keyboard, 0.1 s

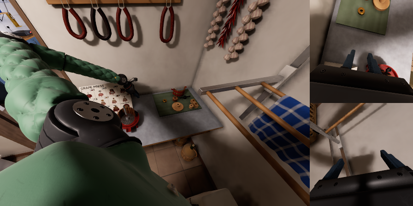R 620 -21 -311, 64 74 18, -1 -23 97, 110. L -156 630 709, 49 86 11, 23 -1 -97, 38. Base. Head 46 46. Camera 1617, 0 72 69, 100 0 0

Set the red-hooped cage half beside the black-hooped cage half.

L> d22 f2 w9
